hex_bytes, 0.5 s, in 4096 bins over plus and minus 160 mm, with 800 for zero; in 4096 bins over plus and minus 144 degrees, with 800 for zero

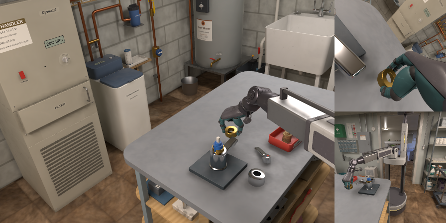R 204 743 1013, 8 99 13, -84 -1 54, 43, tips 15 16 122, 24 74 123, 6 74 123, -8 28 67, -17 30 58. Camera 1678, -5 53 85, 100 9 0

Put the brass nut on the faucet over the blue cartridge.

9CC7BE3F877B799600B1F8008008008008008008008008008018067EB7FD8017F4
